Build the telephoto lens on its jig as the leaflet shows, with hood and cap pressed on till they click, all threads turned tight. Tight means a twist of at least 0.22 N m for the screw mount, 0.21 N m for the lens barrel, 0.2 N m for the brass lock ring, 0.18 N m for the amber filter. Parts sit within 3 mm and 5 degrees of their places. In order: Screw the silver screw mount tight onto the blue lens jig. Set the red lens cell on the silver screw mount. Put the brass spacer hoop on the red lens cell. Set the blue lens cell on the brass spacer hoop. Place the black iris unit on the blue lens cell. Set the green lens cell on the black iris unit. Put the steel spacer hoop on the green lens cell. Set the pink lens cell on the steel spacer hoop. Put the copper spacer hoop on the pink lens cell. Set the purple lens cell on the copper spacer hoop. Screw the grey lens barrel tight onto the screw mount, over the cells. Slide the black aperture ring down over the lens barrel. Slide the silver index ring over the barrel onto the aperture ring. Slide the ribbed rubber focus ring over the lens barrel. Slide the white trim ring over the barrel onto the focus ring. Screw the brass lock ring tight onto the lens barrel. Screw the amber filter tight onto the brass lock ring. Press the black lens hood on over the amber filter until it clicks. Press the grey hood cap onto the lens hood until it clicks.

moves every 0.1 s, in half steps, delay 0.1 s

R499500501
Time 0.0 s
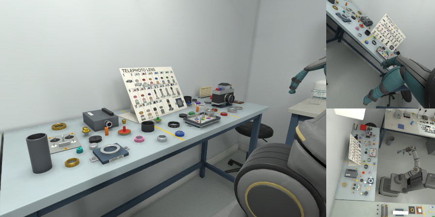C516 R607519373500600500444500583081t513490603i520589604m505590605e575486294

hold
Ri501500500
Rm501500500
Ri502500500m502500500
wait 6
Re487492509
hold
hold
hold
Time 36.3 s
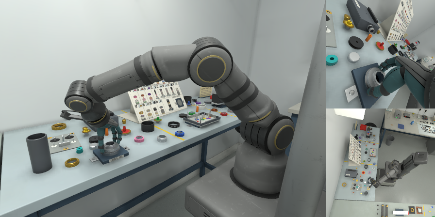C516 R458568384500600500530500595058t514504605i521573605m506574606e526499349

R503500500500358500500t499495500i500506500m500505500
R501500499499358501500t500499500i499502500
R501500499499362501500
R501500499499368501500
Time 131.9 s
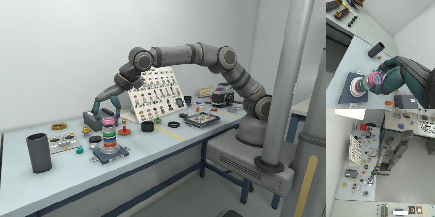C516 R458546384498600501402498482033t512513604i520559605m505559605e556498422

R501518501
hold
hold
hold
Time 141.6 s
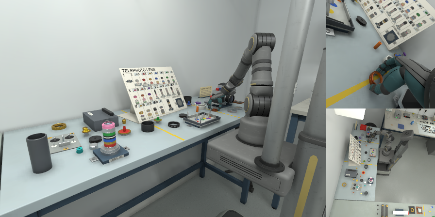C516 R584574521499600500406499534034t513514604i521560606m505561605e606481452

R500472500m500493498
R486448499499496499500i498490498
R458432495500490500500
R425430489500482500500
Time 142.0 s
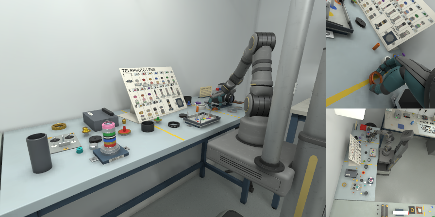C516 R584570521500600500406500534033t513514605i520559606m505560605e606480450

R402434484500476500500
R385440477500474500500
R377448471500474500500
R373456464500476500500
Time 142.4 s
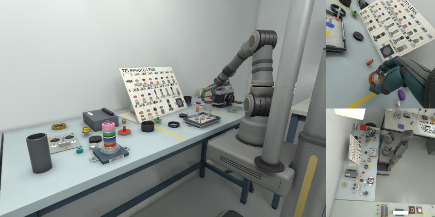C516 R570559518500600500403500523033t513513605i520559606m505559605e603479445

R373462459500476500500
R373466453499478501500
R377470447499480501500
R380476439499482501500
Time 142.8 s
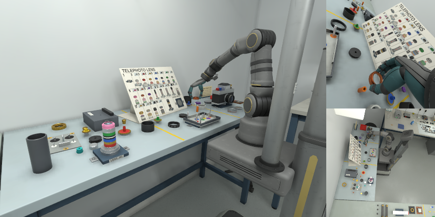C516 R549552512501600500400501509033t513513605i520559606m505559605e600479444

R383480431501486501500
R388484421501488501500
R392488414501490501500
R398492409
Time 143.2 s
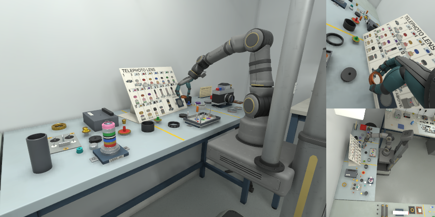C516 R527548499500600500400500499033t513513605i520559606m505559605e597479442

R404494403499494501500
R407496398
R412498394
R416500390
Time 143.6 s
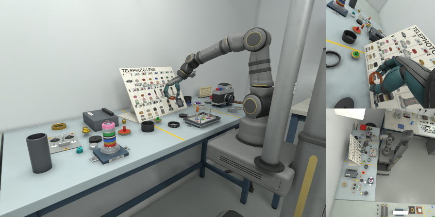C516 R510547483500600500400500496033t513513605i520559606m505559605e595479440

R420500389
R425500385500502500500
R428500385
R431498382
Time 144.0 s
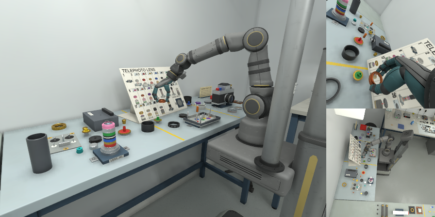C516 R497548464501600500400501496033t513513605i520559606m505559605e592479439

R432496381500502503500
R434496379499504501500
R435494378
R438492378
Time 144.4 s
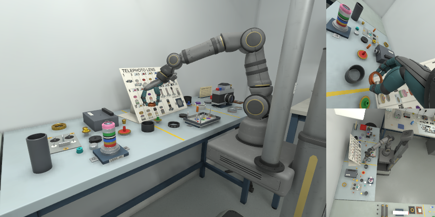C516 R487547446500600500400500497033t513513605i520559606m505559605e588480439

R439490377499502501500
R442488377
R442486377
R444484376500502503500
